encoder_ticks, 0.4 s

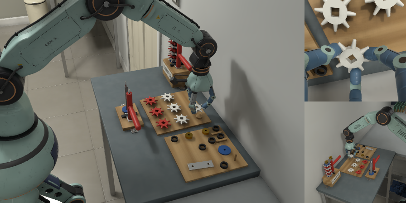R joints 3 42 77 1 52 -49, 588 -31 59, 1 0 -100, 71 71 1, 35, tips 0 -30 146, 17 13 146, -22 13 145. Torso joints 274. Base. Camera 172 -846 771, 23 76 -61, 96 -29 0
2083,2530,2920,2057,2643,1496,35,0,-30,146,17,13,146,-22,13,145,274,0,0,2048

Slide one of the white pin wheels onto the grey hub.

2044,2367,3129,2044,2603,1636,21,0,-26,145,15,8,145,-21,12,145,274,0,0,2048
